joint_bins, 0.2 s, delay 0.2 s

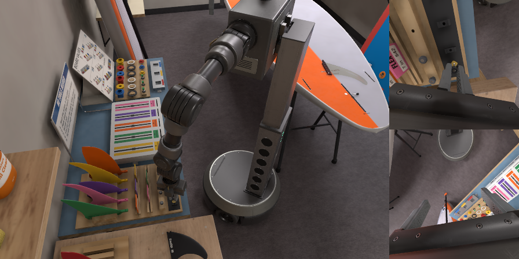R joints 139 18 -89 135 -63 43 -143, 302 -96 507, 0 0 -100, 0 100 0, 110. L joints 13 95 -90 95 -13 0 -168, 119 674 38, 0 0 -100, -98 -21 0, 13. Torso joints 924. Base. Camera -260 1163 1105, 33 -60 -73, -88 -47 -1

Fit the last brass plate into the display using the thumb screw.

128 128 128 127 128 128 127 255 130 141 148 144 106 127 141 0 128 128 128 128
